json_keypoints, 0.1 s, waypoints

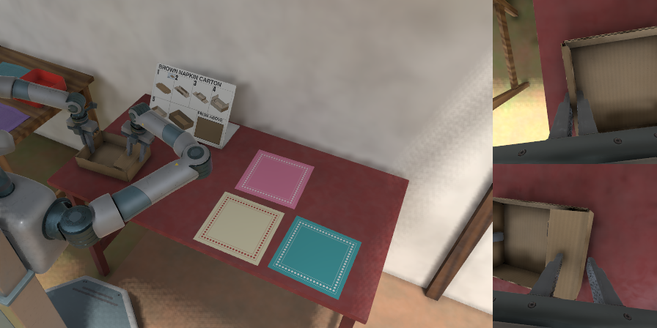R 578 -101 877, 1 27 -96, -1 -96 -27, 46. L 583 143 826, 0 0 -100, -1 -100 0, 9. Base. Camera -519 -985 2158, 67 23 -70, 34 -94 2
{"right": {"points": [577.0, -133.1, 992.8, 578.4, -69.2, 886.0, 577.4, -133.2, 868.3]}, "left": {"points": [582.5, 143.9, 946.2, 582.7, 128.9, 826.2, 583.1, 157.7, 826.1]}, "base": [0.0, 0.0, 0.000]}

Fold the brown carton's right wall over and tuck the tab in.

{"right": {"points": [577.0, -133.1, 982.4, 578.2, -69.5, 875.5, 577.3, -133.3, 858.0]}, "left": {"points": [582.8, 145.1, 945.8, 582.6, 130.0, 826.1, 583.0, 156.0, 825.6]}, "base": [0.0, -0.1, -0.001]}
